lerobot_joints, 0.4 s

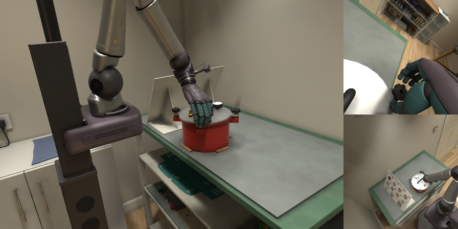R joints 49 20 43 133 112 -56 -41, 341 -161 157, 0 0 -100, -8 -100 0, 47, tips 15 16 125, 21 78 126, 4 78 125, -13 78 122, -28 80 109. Torso joints 769. Base. Camera -138 -818 471, 45 83 -33, 86 -50 -8
{"j1.pos": 49.1, "j2.pos": 20.4, "j3.pos": 43.0, "j4.pos": 132.6, "j5.pos": 111.8, "j6.pos": -56.1, "j7.pos": -40.9, "grip.pos": 49, "thumb_x.pos": 14.7, "thumb_y.pos": 16.1, "thumb_z.pos": 124.6, "index_x.pos": 20.7, "index_y.pos": 77.8, "index_z.pos": 125.6, "middle_x.pos": 4.0, "middle_y.pos": 77.7, "middle_z.pos": 125.3, "ring_x.pos": -12.7, "ring_y.pos": 77.5, "ring_z.pos": 121.6, "little_x.pos": -27.5, "little_y.pos": 80.0, "little_z.pos": 109.5, "t1.pos": 769.0, "forward.pos": 0.0, "left.pos": 0.0, "turn_left.pos": 0.0}

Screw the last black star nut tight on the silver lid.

{"j1.pos": 62.8, "j2.pos": 9.3, "j3.pos": 40.8, "j4.pos": 144.2, "j5.pos": 73.0, "j6.pos": -21.2, "j7.pos": -54.1, "grip.pos": 48, "thumb_x.pos": 14.4, "thumb_y.pos": 16.3, "thumb_z.pos": 124.7, "index_x.pos": 21.2, "index_y.pos": 78.4, "index_z.pos": 124.9, "middle_x.pos": 4.0, "middle_y.pos": 77.7, "middle_z.pos": 125.4, "ring_x.pos": -12.7, "ring_y.pos": 77.7, "ring_z.pos": 121.6, "little_x.pos": -27.5, "little_y.pos": 80.1, "little_z.pos": 109.5, "t1.pos": 768.6, "forward.pos": 0.1, "left.pos": 0.0, "turn_left.pos": 0.0}
